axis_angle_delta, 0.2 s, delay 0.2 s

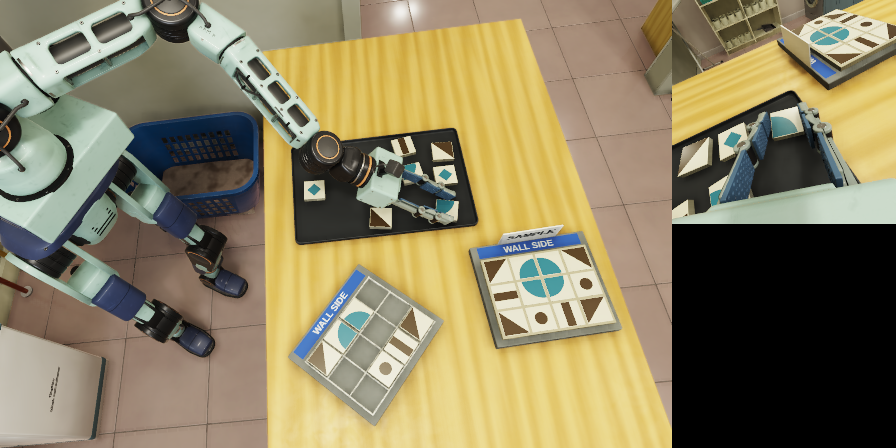R 734 310 32, 82 23 -52, 27 -96 0, 44. Base. Camera 794 -154 880, -26 36 -90, 90 43 -9

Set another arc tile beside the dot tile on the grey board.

position: -0.1 -1.0 2.2; rotation: 0.13 0.02 -0.99 0.5; gripper: 3.6
